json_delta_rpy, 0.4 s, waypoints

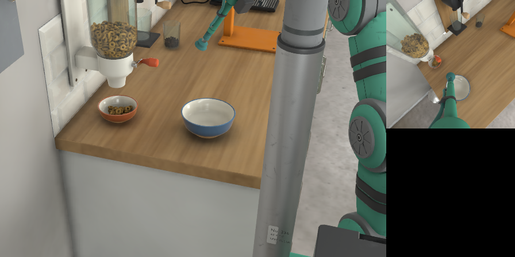R 579 447 237, 18 48 -86, 84 -53 -12, 40. Camera -625 129 821, 80 22 -56, 28 -96 2

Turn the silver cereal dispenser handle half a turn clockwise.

{"arm": {"position": {"x": 0.4, "y": -10.4, "z": 2.9}, "rotation": {"roll": -4.1, "pitch": -1.3, "yaw": -0.6}}}
